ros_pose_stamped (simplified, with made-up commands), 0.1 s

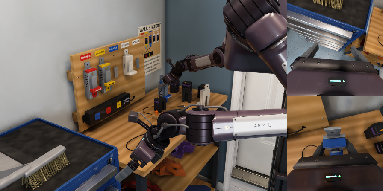R 535 -648 111, 61 -27 -74, -40 -92 0, 65. L 364 302 218, 65 -1 -76, 0 -100 1, 110. Base. Camera 68 941 719, 33 -87 -37, -94 -34 -3
right_pose: {position: {x: 0.5347, y: -0.6482, z: 0.1113}, orientation: {x: 0.914, y: -0.190, z: 0.352, w: 0.075}}
right_gripper: {position: 0.0646}
left_pose: {position: {x: 0.3641, y: 0.3023, z: 0.2185}, orientation: {x: 0.939, y: 0.002, z: 0.345, w: 0.005}}
left_gripper: {position: 0.1100}
base: {forward: 0.0000, left: 0.0000, turn_left: 0.000}

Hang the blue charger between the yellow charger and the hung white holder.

right_pose: {position: {x: 0.5343, y: -0.6481, z: 0.1118}, orientation: {x: 0.914, y: -0.190, z: 0.351, w: 0.075}}
right_gripper: {position: 0.0217}
left_pose: {position: {x: 0.3642, y: 0.3023, z: 0.2185}, orientation: {x: 0.939, y: 0.002, z: 0.345, w: 0.006}}
